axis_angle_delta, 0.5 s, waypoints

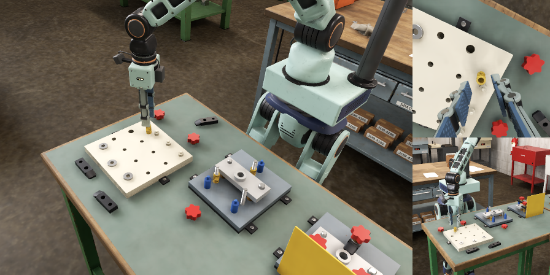R 469 -238 949, 0 0 -100, -77 -63 0, 37. Base. Camera 907 434 1543, -55 -53 -65, -73 68 7

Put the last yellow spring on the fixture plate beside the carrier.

position: 0.1 0.0 -3.8; rotation: -0.75 -0.37 0.55 0.1; gripper: 3.7
base: 0.0 0.0 0.0
